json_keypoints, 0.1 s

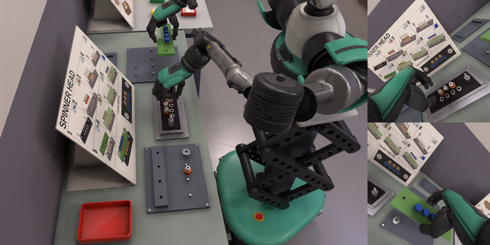R 467 -244 139, 0 0 -100, 100 1 0, 52, tips 15 13 124, 24 80 125, 6 80 125, -10 42 56, -22 42 51. L 472 32 105, 2 1 -100, -100 0 -2, 25, tips 15 -27 124, 24 -67 126, 6 -66 125, -10 -40 66, -21 -39 60. Base. Camera 522 783 808, -9 -67 -74, -99 11 2
{"right": {"points": [466.7, -243.7, 258.8, 430.8, -244.2, 138.8, 502.5, -243.6, 138.8], "thumb": [15.3, 13.4, 124.5], "index": [24.0, 80.2, 125.4], "middle": [5.9, 80.1, 125.2], "ring": [-10.1, 42.5, 56.0], "little": [-21.8, 41.6, 51.3]}, "left": {"points": [470.1, 30.8, 224.6, 449.4, 31.5, 104.3, 494.4, 31.6, 105.0], "thumb": [14.8, -26.5, 124.1], "index": [23.6, -66.6, 125.6], "middle": [6.1, -66.4, 125.3], "ring": [-9.7, -40.4, 65.8], "little": [-21.5, -39.4, 59.5]}, "base": [0.0, 0.0, 0.000]}

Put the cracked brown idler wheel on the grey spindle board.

{"right": {"points": [466.5, -243.3, 260.4, 438.0, -243.7, 140.4, 494.8, -243.3, 140.4], "thumb": [18.1, 49.7, 115.4], "index": [21.8, 61.1, 122.2], "middle": [6.0, 61.1, 120.0], "ring": [-10.6, 42.1, 56.4], "little": [-21.1, 40.8, 51.9]}, "left": {"points": [470.0, 29.3, 222.3, 449.4, 29.9, 102.0, 494.2, 30.0, 102.6], "thumb": [15.0, -26.6, 124.9], "index": [23.4, -67.2, 125.6], "middle": [6.1, -66.5, 125.3], "ring": [-9.8, -40.3, 65.9], "little": [-21.3, -39.4, 59.6]}, "base": [0.1, 0.0, 0.000]}
